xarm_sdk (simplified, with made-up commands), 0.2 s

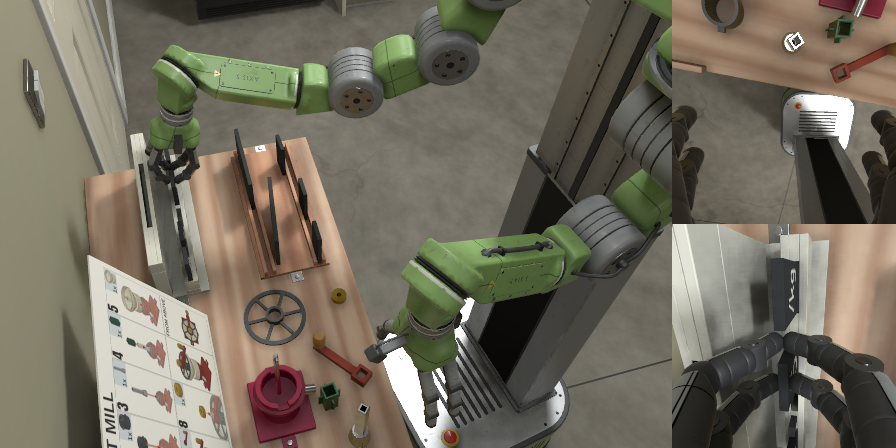R 604 -407 964, 22 -4 -97, -96 16 -23, 0, tips 18 -7 146, 18 7 146, -18 11 146, -18 -10 147. L 405 217 1085, 0 0 -100, 0 -100 0, 126, tips 18 74 147, 18 -74 147, -18 -74 147, -18 74 147. Base. Camera 711 542 2009, -27 -53 -80, -90 43 2
right.set_servo_cartesian([603.7, -407.1, 963.6, -166.9, -0.2, -99.6])
right.set_gripper_position(0)
right.move_thumb(18.4, -7.1, 145.8)
right.move_index(18.4, 6.8, 145.7)
right.move_middle(-18.4, 10.8, 146.0)
right.move_ring(-18.4, -10.2, 146.8)
left.set_servo_cartesian([404.9, 216.7, 1084.9, -179.9, 0.0, 0.0])
left.set_gripper_position(850)
left.move_thumb(18.4, 74.0, 146.6)
left.move_index(18.4, -74.1, 146.5)
left.move_middle(-18.4, -74.1, 146.5)
left.move_ring(-18.4, 74.1, 146.5)
base.move(0.0, 0.0, 0.0)

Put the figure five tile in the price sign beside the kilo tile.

right.set_servo_cartesian([604.7, -406.7, 961.7, -166.9, -0.2, -99.6])
right.set_gripper_position(120)
right.move_thumb(18.4, -17.8, 146.8)
right.move_index(18.4, 18.0, 146.7)
right.move_middle(-18.4, 18.3, 147.0)
right.move_ring(-18.4, -17.8, 146.8)
left.set_servo_cartesian([405.2, 216.7, 1084.9, -179.9, 0.0, 0.0])
